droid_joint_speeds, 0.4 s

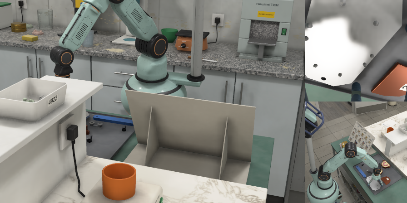R joints 28 31 103 6 38 -27, 422 -233 25, 0 0 -100, 100 -9 0, 142, tips 0 -84 146, 71 41 146, -71 41 146. Torso joints 271. Base. Camera 1974 621 741, -90 -27 -35, -30 95 3

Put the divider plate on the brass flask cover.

[0.00, 0.00, 0.00, 0.00, 0.00, 0.00, 0.08, 0.000, 0.000, 0.000, -0.026, -0.016, 0.000, 0.027, -0.015, 0.000, 0.000, 0.000, 0.000, 0.000]
